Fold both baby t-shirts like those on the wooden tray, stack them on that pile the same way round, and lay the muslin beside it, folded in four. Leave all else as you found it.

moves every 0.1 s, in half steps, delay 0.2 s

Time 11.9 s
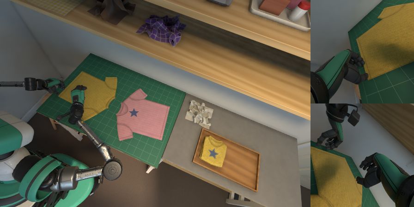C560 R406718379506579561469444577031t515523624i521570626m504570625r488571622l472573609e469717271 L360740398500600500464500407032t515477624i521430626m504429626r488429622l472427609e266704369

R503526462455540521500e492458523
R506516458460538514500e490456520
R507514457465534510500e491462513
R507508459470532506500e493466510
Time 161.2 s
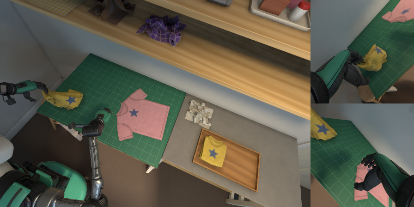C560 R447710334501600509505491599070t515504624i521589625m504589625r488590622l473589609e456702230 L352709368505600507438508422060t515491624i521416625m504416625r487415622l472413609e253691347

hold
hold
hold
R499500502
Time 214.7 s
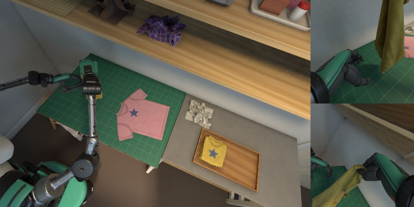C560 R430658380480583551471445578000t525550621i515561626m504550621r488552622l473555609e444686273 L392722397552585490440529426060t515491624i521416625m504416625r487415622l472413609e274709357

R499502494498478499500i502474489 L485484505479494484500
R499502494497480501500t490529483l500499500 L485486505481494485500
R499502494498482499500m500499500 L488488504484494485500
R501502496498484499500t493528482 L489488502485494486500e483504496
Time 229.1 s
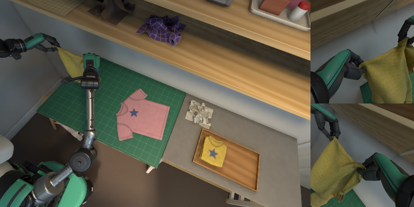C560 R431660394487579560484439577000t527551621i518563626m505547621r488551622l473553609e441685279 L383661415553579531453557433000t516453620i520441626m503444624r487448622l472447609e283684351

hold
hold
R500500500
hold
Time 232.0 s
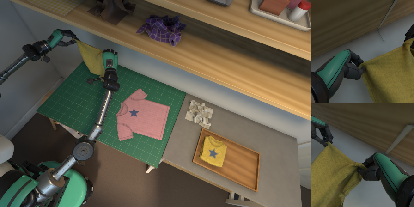C560 R450662414486552584491415552000t527551621i518563627m505547621r488551622l473553609e434696292 L401663436563556553467582454000t516453620i520441626m503444624r487448622l472447609e302691351

R480522475492498497500 L479522477493500503500e446506513
R475526472489496498500 L475528472492500505500
R475530469489494498500 L475532469491500506500
R475532469489494498500 L473534468491500506500
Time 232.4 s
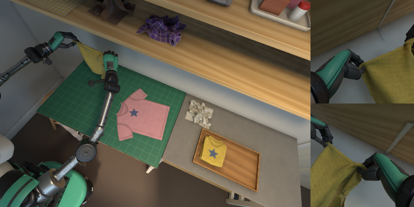C560 R449666412486553584490415552000t527551621i518563627m505547621r488551622l473553609e438700289 L400667435563556554467582453000t516453620i520441626m503444624r487448622l472447609e298692353

R471536467488494500500e531506460 L472538465491502506500
R468538465487494498500e528502456 L470540466490502508500
R467540462487494498500e526504460 L468542465489500510500
R466544464485494497500e522506459 L466546464487500508500
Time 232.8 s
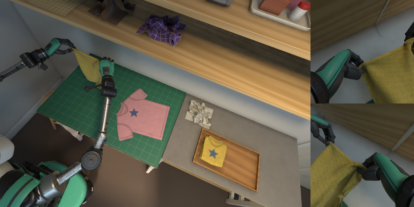C560 R443674406484559579487420558000t527551621i518563627m505547621r488551622l473553609e445703281 L395674428561561551464578449000t516453620i520441626m503444624r487448622l472447609e286695355

R465548465486494496500e520504463 L466548461487500508500
R464550464486494496500 L463552462487502508500
R462552463485494497500 L462554463488500511500
R461552465485494497500 L462556463488500511500
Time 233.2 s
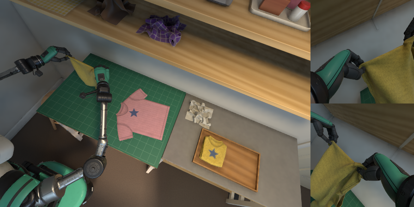C560 R436683398482567572483426565000t527551621i518563627m505547621r488551622l473553609e450703272 L387684421557568546460571442000t516453620i520441626m503444624r487448622l472447609e276698356

R459556464486496496500 L460556462486500510500
R459558464484496495500 L459558464486500510500
R456558464483496496500 L460558462485500512500e455508488
R456558464483494496500 L460560462487500513500e457506486
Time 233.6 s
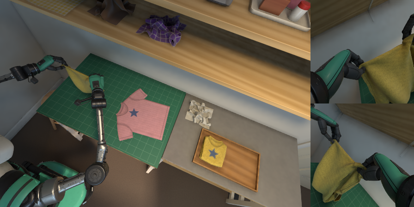C560 R428695391482574564479433571000t527551621i518563627m505547621r488551622l473553609e454705265 L379696413552576540456564437000t515453620i520441626m503444624r487448622l472447609e265702355

R459556464486494496500 L458558461487500513500e461508487
R459556464486496496500e506498480 L457558463487498513500e459514486
R459556464484496495500 L460556462486498510500e462510485
R457552463484496495500 L460554462486500510500
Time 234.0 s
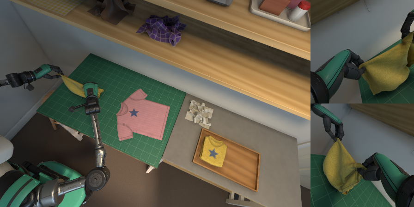C560 R419708383482581555475442577000t527551621i518563627m505547621r488551622l473553609e455706259 L370709404545583533451554431000t515453621i520441626m503444624r487448622l472447609e256704352

R457550463484496495500 L460552462487500513500
R459550464486496496500 L462552463487500513500
R464548464486496496500 L465550463488500511500
R464546464486498496500 L466546464486500510500
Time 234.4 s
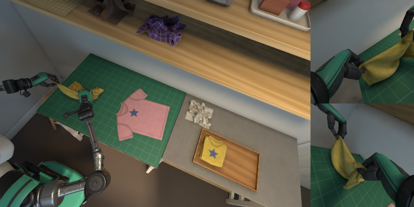C560 R410720375484588546471452583000t527551621i518563627m505547621r488551622l473553609e456706256 L361721396538589525448543426000t515454621i520441626m503444624r487448622l472447609e248706348

R464542467486498496500 L467542467488500511500
R466540468487498494500 L469542468489500510500
R469538470489496495500e499498502 L470540469489500510500
R471536472488496497500e500498500 L472536470489500510500
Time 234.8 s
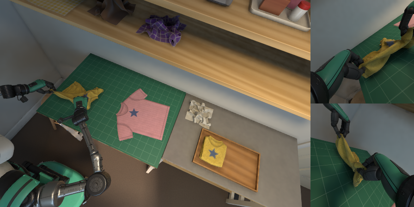C560 R403730368486592537468461586000t527551621i518563627m505547621r488551622l473553609e456707254 L354731388531593517446533423000t515454621i520441626m503444624r487448622l472447609e242709345

R471532474489498498500e500496500 L474532474490500508500
R473528475491498496500e498500506 L476530478491500506500
R476526478491498496500e499502504 L479528477493500507500
R480522482492498497500e499502504 L481524481493500507500
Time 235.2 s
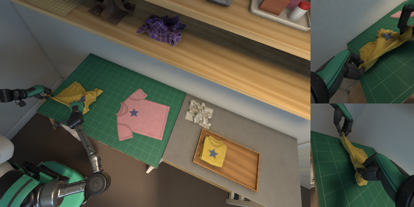C560 R396738361488595529465469588000t527551621i518563627m505547621r488551622l473553609e456707254 L347739382525596511444524420000t515454621i520441626m503444624r487448622l472447609e237710342

R488510490 L489512488
R494506494
L500498500499500502500
hold
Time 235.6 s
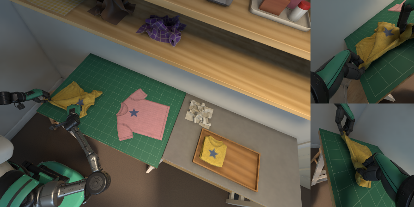C560 R393743358490597524464474589000t527551621i518563627m505547621r488551622l473553609e456707255 L343745378521597506443518419000t515454621i520442626m503444624r487448622l472447609e235711340

hold
hold
R496500495498504499500 L498500496499498502500
R492500490497506498500 L496502495498498503500
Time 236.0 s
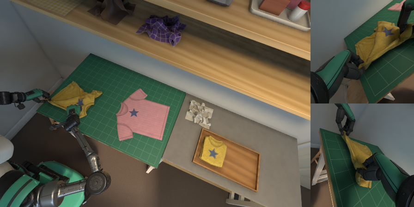C560 R392743357490597524464474589000t527551621i518563627m505547621r488551622l473553609e456707255 L343744378521598506443517419000t515454621i520442626m503444624r487448622l472447609e235711340

R490500486494508498500 L497500493498496506500
R488502482492510497500 L495500492497494508500
R486502481492512497500 L495502490496494507500
R487502480492512497500 L494504491496496507500
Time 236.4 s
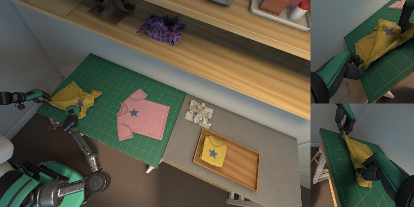C560 R391743356492597522467476591000t527551621i518563627m505547621r488551622l473553609e456707256 L343745377518598505444515418000t515454621i520442626m503444624r487448622l472447609e236711341

R487502480492512497500 L494502491496496509500
R488502482492510497500 L495500492496496509500
R490500486492508497500 L495500492496496507500
R492500487494508498500t494528483 L497502493497496505500
